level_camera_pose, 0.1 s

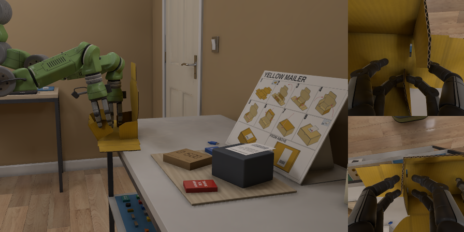R -256 270 1322, 21 98 4, -18 0 98, 24, tips 18 -20 146, 18 20 146, -18 20 146, -18 -20 147. L -251 316 1539, 1 100 0, -21 0 98, 76, tips 18 46 147, 18 -46 147, -18 -7 141, -18 6 140. Base. Camera 1123, 0 18 98, 100 0 0
R436568581521598504482500598024t500500500i500500500m500500500r500500500 L437579635501600500479500598076t500500500i500500500m500500500r500500500 B500500500

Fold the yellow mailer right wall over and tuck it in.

R436574581521598504482500598024t500501500m500501500 L437580635500600500479500598076m500516491r500485492
